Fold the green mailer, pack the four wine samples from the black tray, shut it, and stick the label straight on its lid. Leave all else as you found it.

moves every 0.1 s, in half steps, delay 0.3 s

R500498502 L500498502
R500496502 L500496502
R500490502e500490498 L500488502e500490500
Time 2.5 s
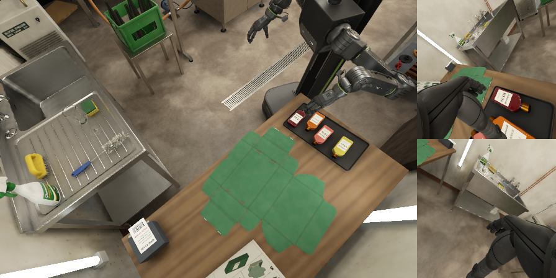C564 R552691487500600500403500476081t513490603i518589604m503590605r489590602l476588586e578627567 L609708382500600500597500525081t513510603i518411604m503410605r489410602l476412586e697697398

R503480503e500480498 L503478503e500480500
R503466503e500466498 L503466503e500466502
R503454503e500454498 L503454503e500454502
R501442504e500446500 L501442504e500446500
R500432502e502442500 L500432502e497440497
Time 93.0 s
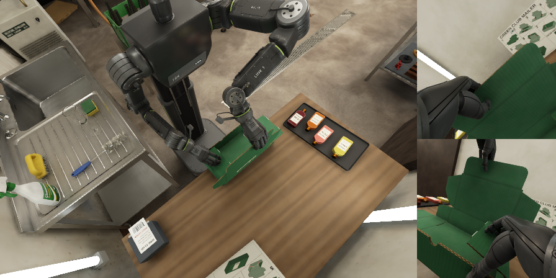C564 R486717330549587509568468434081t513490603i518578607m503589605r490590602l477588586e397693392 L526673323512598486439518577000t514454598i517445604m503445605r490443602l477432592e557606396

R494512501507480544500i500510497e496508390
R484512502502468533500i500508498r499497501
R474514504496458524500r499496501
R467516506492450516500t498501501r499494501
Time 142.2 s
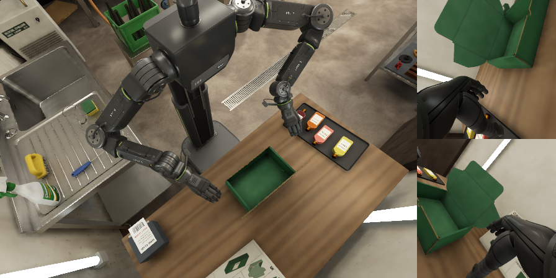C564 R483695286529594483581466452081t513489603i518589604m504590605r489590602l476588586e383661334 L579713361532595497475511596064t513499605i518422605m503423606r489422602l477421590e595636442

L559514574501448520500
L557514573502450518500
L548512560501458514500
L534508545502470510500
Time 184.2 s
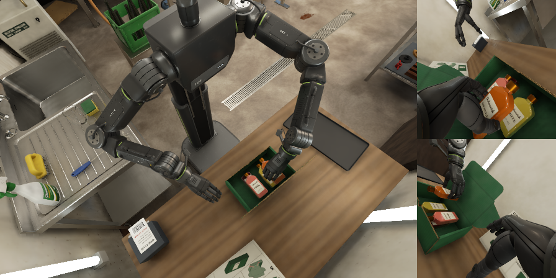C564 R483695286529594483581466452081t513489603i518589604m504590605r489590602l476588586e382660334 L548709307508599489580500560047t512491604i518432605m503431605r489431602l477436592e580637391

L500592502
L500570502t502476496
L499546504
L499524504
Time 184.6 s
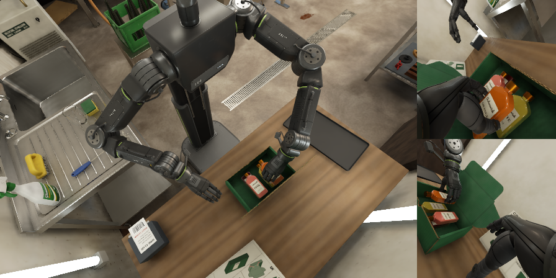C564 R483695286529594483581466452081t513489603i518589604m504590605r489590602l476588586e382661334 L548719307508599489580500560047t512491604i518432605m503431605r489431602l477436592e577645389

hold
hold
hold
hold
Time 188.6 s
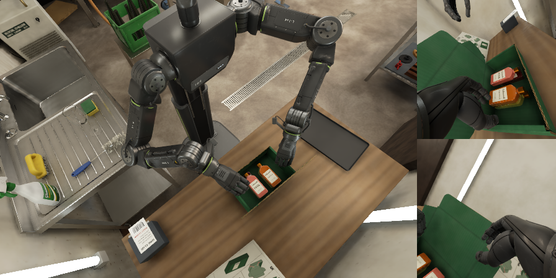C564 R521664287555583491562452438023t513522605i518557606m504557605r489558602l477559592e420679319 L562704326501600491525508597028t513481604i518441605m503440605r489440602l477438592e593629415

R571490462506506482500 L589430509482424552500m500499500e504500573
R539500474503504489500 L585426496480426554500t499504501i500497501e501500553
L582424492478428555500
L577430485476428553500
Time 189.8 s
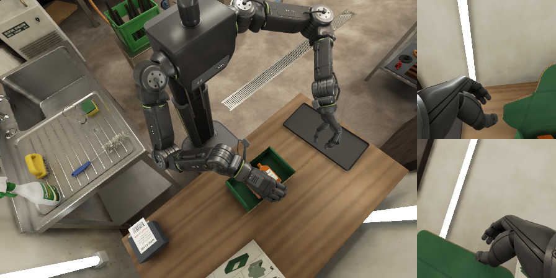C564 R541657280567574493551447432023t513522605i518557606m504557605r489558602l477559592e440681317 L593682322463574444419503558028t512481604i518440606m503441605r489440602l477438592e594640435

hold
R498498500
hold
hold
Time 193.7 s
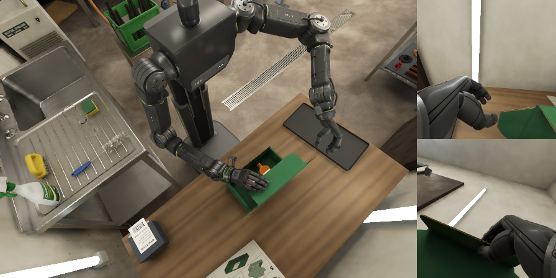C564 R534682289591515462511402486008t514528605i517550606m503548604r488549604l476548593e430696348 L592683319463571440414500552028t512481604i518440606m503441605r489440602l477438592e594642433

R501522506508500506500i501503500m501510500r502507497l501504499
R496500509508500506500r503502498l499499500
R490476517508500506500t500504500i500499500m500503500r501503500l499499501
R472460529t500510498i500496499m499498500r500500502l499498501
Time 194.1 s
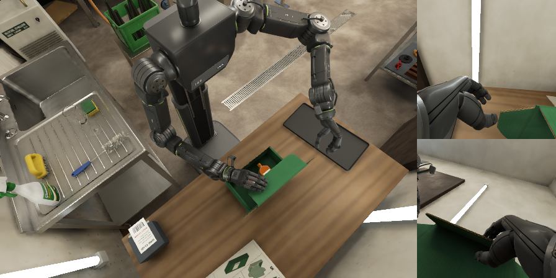C564 R534686289591519462513402482032t513519605i517562605m504565605r489566601l478565591e429696349 L592683319463571440414500552028t512481604i518440606m503441605r489440602l477438592e594642433

R451454543507500504500t501516496i500492499m499495500r499499502
R418462543518502506500t502520493i500488497m500493499l500499500
R387474534531504509500r499497500
R367486504548506513500t499485504i500502501m500496501r499493500l500498500 L496498501
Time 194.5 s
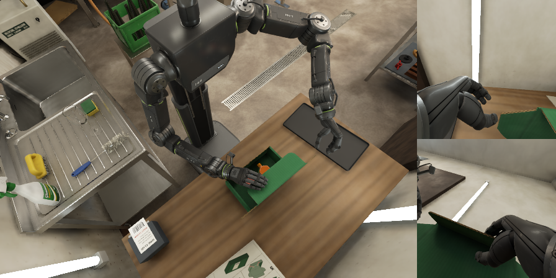C564 R531683293590524463516404479023t513528603i518561605m503566605r490568602l477564592e425696352 L593683319463571440414500552028t512481604i518440606m503441605r489440602l477438592e594642433

R361496470564508519500
R377498433578510522500i500505502l500498500
R400498403584510525500t499493501i500501500
R433494376584512525500
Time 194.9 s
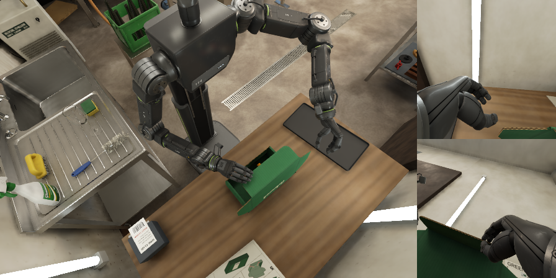C564 R515680296588534466521410462015t514531602i518557605m504562605r489563602l477563592e408691359 L593683319463571440415500552028t512481604i518440606m503441605r489440602l477438592e594642433

R459490360584512525500
R479488349582512525500e501422329
R496490349584512525500e525414325
R528498370582514525500e566430340
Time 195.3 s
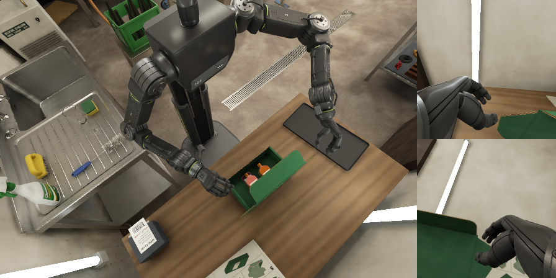C564 R500681282581556482528438427027t513520605i518559605m503560605r489560602l477562592e397682345 L592683319463571440414500552028t512481604i518440606m503441605r489440602l477438592e594642433

R558508399578514524500
R559508438556510519500
hold
hold
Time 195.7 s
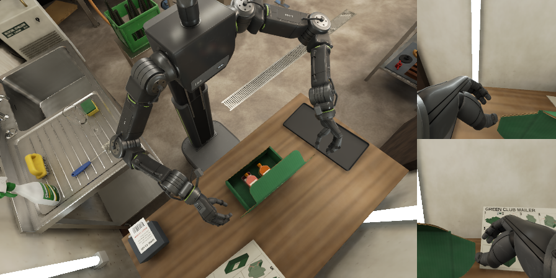C564 R501682261572569507528479406027t513519605i518559605m503560605r489560602l477562592e404672320 L592683319464571440414500552028t512481604i518440606m503441605r489440602l477438592e594642433

hold
hold
hold
hold
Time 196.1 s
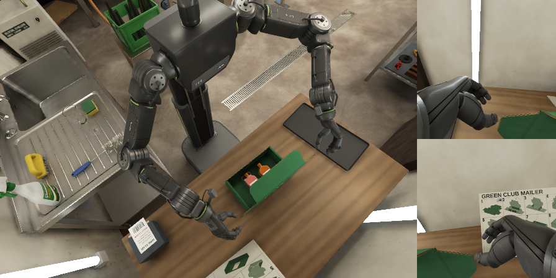C564 R507683255568571518526500403027t513519605i518559605m503560605r489560602l477562592e412670314 L593683319463571440414500552028t512481604i518440606m503441605r489440602l477438592e594642433

hold
R503498503
hold
hold
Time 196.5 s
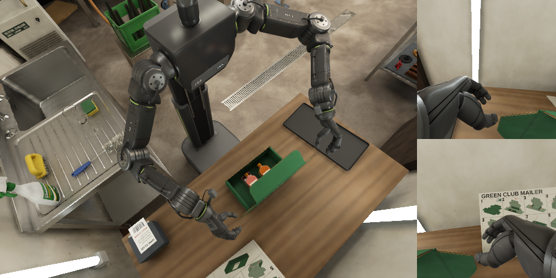C564 R507683255568571518526500403027t513519605i518559605m503560605r489560602l477562592e412670314 L592683319463571440414500552028t512481604i518440606m503441605r489440602l477438592e594642433

R500500502
hold
hold
hold
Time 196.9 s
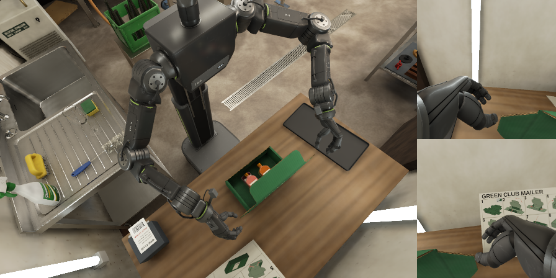C564 R508683255568571518526500403027t513519605i518559605m503560605r489560602l477562592e412670314 L592683319463571440414500552028t512481604i518440606m503441605r489440602l477438592e594642433

hold
R502502510 L491504498
R511510518 L481510490
R526522531 L466522479
R540530538502500500500 L456530472
R534526531 L461528475e483544473
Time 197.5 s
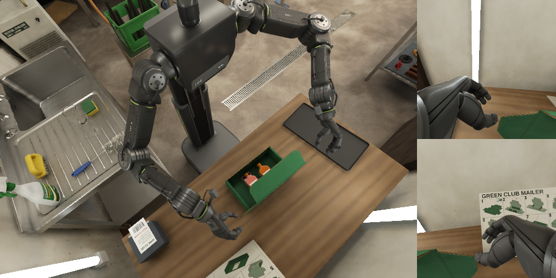C564 R508683256568571518526499403027t513519605i518559605m503560605r489560602l477562592e412671314 L592683319463571440415500552028t512481604i518440606m503441605r489440602l477438592e593643432

Le480552484
Le475560498
R501500506 L494500501e470566503
R501500506t500505500i500496500m500496500r500496500l500496500 L495500503t500496500i500505500m500503500r500505500l500503500e467566502
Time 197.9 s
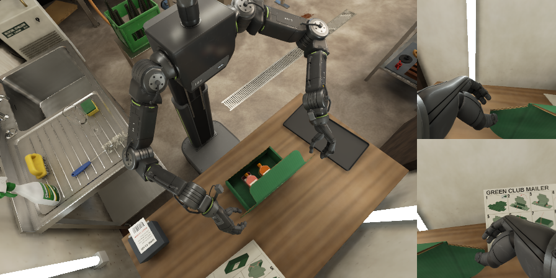C564 R513687260568571518526500403027t513519605i518559605m503560605r489560602l477562592e416675316 L586687315463571440415500552028t512481604i518440606m503441605r489440602l477438592e591649428

R506504509t500506500i500495500m500495500r500495500l500495500 L492504500t500495500i500506500m500504500r500506500l500504500e470556497
R511508510t500506500i500495500m500495500r500495500l500495500 L488508495i500506500m500505500r500506500l500505500e475542492
R511508510t500505500i500495500m500494500r500495500l500495500 L488510493t500496500i500506499m500505500r500506500l500505500e483526490
R508506508t500505500i500495500m500494500r500495500l500495500 L488508495t500497500i500506500m500505500r500506500l500505500e489516490
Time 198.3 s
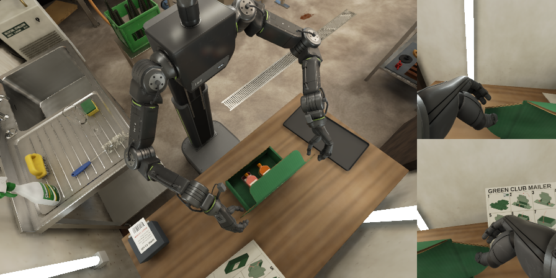C564 R514688261568571518526500403023t513522605i518557605m503558606r489558602l477560592e416675316 L585688314463571440415500552024t512479604i518443606m503442605r489443603l477440592e587658429

Rt500505500i500495500m500494500r500495500l500494500 L493504498t500497500i500505500m500505500r500506500l500505500
Rt500506500i500495500m500494500r500495500l500494500 Lt500496500i500505500m500505500r500506500l500505500
R501500504t500501500i500495500m500494500l500494500 Lt500496500i500506500m500505500r500501499l500505500
R499500504500502500500i500494500m500494500r501500500l500494500 L497498503500498500500t500499500i500506500m500505500l500506500
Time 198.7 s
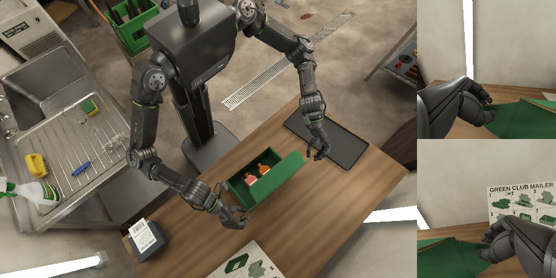C564 R515689262568571518526500403010t513528605i518551605m503550606r489552602l477553592e417676317 L584689313463571440414500552012t513474604i518450606m503448605r489450603l477446592e585662428

R498500509500510500500i500494500m500499499l500495500 L493500506500490500500t500501500m500505500l500506500
R496500516500520500500t501511496i500497498m500498498r501498499l500495500 L488500509500480500500t500498500m500503500l500505500
R492500525500534500500t502521492i499494496m500496497r500497499 L479500515500466500500t501489497i499506498m500501499l500505500
R489498531500544500500t504527489i499492495m501493497r500496498 L472500521500456500500t502480493i499509496m500503498r501502499
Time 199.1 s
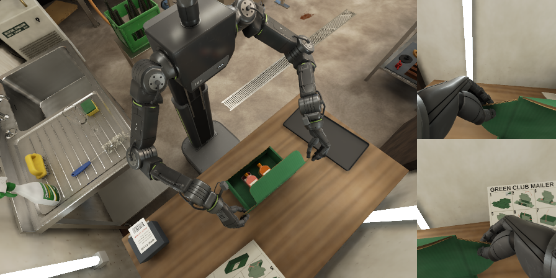C564 R515689262569571518525500403003t512529605i518544606m503545606r490550603l477545592e417676317 L583689313464571439414500551004t512473605i518457606m503455605r489451602l477454592e584662428

R489498540500552500500t504524490m501492496 L466498521500450500500t503477490i499511494m501506496r501504499
R493498545500554500500i499491496m501491496r501495498 L460498520498446500500r501505498
R498498552500556500500t504521491i499490495m500490495 L448498515498446499500i499513494m501508496l500502500
R506498556500554500500t505520491 L432488500494450499500t505481492e364612441
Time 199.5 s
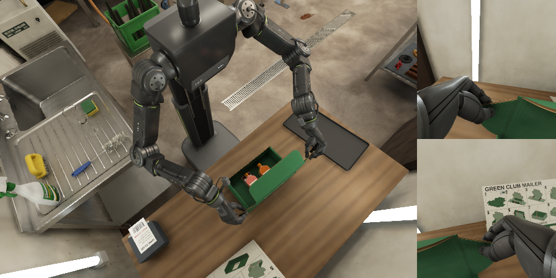C564 R515689265570571506509500400000t511534604i517543604m504547606r489551603l477542592e420682324 L581689315474571435407500536000t512469604i518459605m503455605r489450602l477458592e580668427

R515498554500546498500i500488494 L434488491496456499500i500515493e257652424
R522500548500538498500t504519491r500499500 L447500494500462502500i501518492r500501500e235638425
R526502545500530498500i501485493m501494496 L459516500504464501500e284584442
R526506547497526497500e566526558 L457524502502466500500t502481492i499517492m500504498e356536459
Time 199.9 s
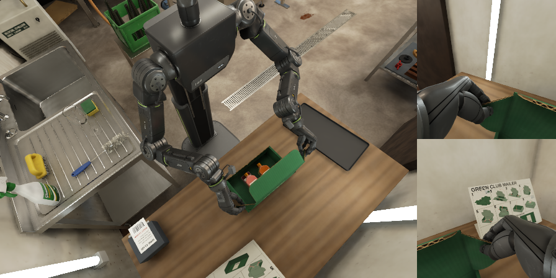C564 R515689273568571484477500403000t513535604i515546605m503544605r490547601l477542592e428691334 L572687315495569428400501508000t512467603i516456606m504456604r490455600l477460592e564682420

R520514555492522494500e543526576 L450522506495474495500i499516493m500502499e402520487
R501526562485514489500t500519491i500488495m500495498r500499500 L446528524485484489500e429522530
R481540566480506484500 L446540540478494485500e449526570
R470552563474500480500t496518492i500485494 L450552547472500480500t496481491r500501500e466524595
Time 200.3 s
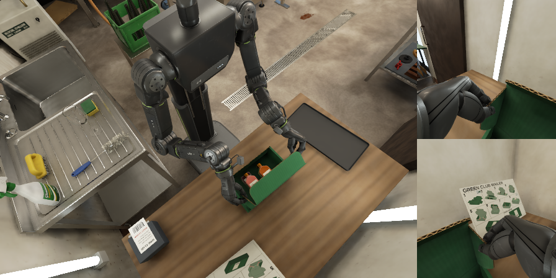C564 R517690278566570472461499408000t516535604i517548605m504544604r490547601l477542592e437695343 L567690316508570429401501489000t516468604i518455606m504458604r490454601l477460592e535693413

R468560555472496478500 L454558546472504478500e484518601
R469566549472494478500t495516493m501493497r500499500 L461564543471506476500m499500500e497512597
R473570542472490478500 L468568539472508478500e503506590
R475572533472490480500 L476570535474510478500t495482492m500502499
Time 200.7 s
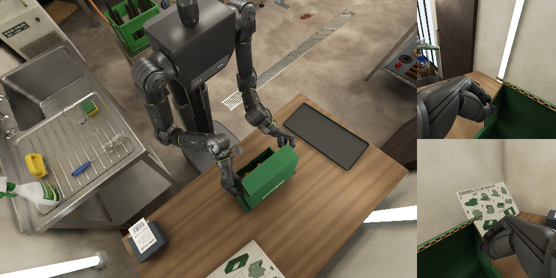C564 R513695287570559460457491410000t516536604i517550606m503545605r490546601l477542592e428697357 L560695323518559421402509484000t517468604i520454607m504459604r490455601l477460592e529697425

R480566526475488483500e456488546 L482566527476512479500
R484558518478490487500e469490532 L486556520481512482500
R491544513485490491500t495517492i500483493r500499500e480494519 L489544513486510487500
R498530509e490496511
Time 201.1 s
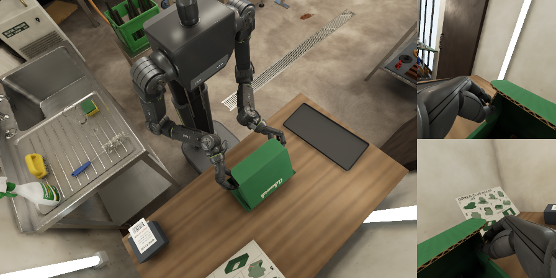C564 R508704292577543454458481411000t515535604i517549606m503545605r490545601l477542592e419695368 L557704329522544413403519485000t515468604i520454607m504459603r490455601l477461592e529698437

Ri499484494
hold
Rt493517491i496485494m500495497r500499500
R507502504
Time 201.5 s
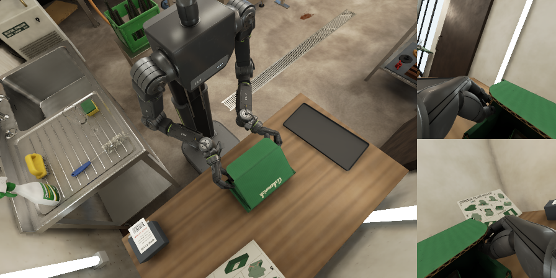C564 R506709293580537453459477412000t516535604i521550606m503544605r490545601l477542592e416695371 L556709330522537410404523486000t515468604i520454607m504459604r490455601l477461592e530698441

hold
Rt494517492i499481492r500499500
Ri499480491
R502502501t496509496i502489496m501497498
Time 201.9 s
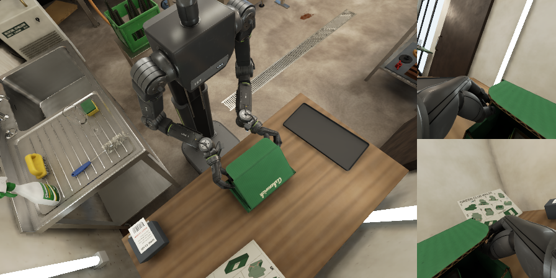C564 R507709294580537453459477412000t514535604i518550606m503544605r490544601l477542592e417694371 L556710331522537410404523486000t515468604i520454607m504459604r490455601l477461592e530698441

R500502500500498500500t500501500i503499500m500499500r500501500
R500502500t500499500i501502500m500501500r500502500l500501500
R498500500i500503500m500502500r500503500l500502500
R491498504t499498499i501503500m500503500r500503500l500503500 Lt496482492i496519491m500503498
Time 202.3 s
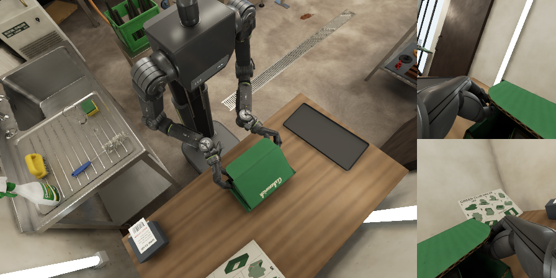C564 R507710293580537454460477411000t515534604i517549606m503544604r490543601l477542592e416694371 L556710331522537410404523486000t515468604i520454607m504459604r490455601l477461592e530698441

R477494516i500503500m500504500r500503500l500504500
R456486521501496504500t499495500i500504500m499506500r500505500l500505500
R431476519502490510500t499489501i500508500m500512501r500508500l499513500
R422454501503478520500t498484501i500512500m500515501r500512501l500515500e383444444
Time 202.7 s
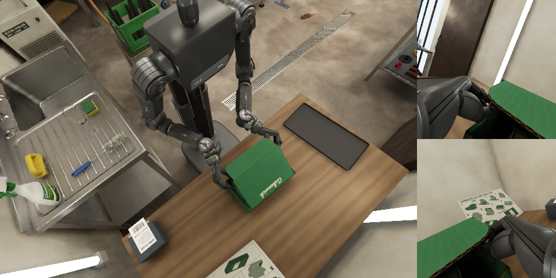C564 R506710294581537454460477411005t515533604i517553606m503547605r490546601l477544592e415694371 L556709331522537410404523486000t514468604i519454607m504459603r490455601l477460592e530698441

R437420478506462532500t499481501i500515500m501516501r500516501l499518501e363414361
R476392469508448541500t499481501i500516500m501517500r500518501l499518500e379386285
R525376475510440549500t500486500i500510500m501513500r500514500l500515498e429370246
R568390500511438553500r499510500
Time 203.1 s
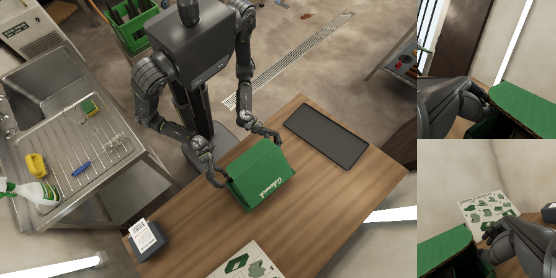C564 R495704295581545462470475408035t513517605i517566606m503563606r490560602l477562593e400687366 L556709331522537409404523486000t514469604i519455606m503459603r490455601l477460592e530698441

R598426531511440555500l501504499 Lt495481492i497520492m500501500
R617460558511442555500
R627482572510444551500
R635494578510444549500
